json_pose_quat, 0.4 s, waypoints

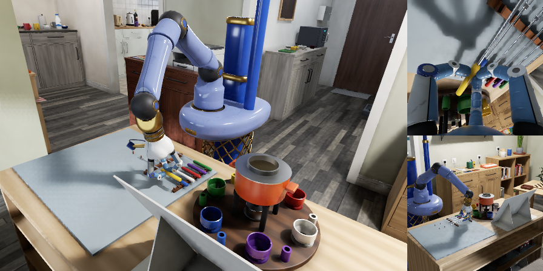R 506 182 50, -27 6 -96, -96 4 28, 6, tips 0 -16 132, 8 6 130, -4 5 131. Base. Camera 1001 690 531, -72 -54 -44, -62 78 6
{"arm": {"position": [0.506, 0.182, 0.050], "rotation": [0.079, 0.683, -0.716, -0.118], "gripper": 0.006, "thumb": [0.000, -0.016, 0.132], "index": [0.008, 0.006, 0.130], "middle": [-0.004, 0.005, 0.131]}, "base": [0.000, 0.000, 0.000]}

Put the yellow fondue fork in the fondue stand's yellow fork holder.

{"arm": {"position": [0.479, 0.194, 0.074], "rotation": [0.182, 0.749, -0.636, 0.032], "gripper": 0.000, "thumb": [0.000, -0.003, 0.124], "index": [-0.004, -0.003, 0.119], "middle": [0.010, -0.006, 0.117]}}
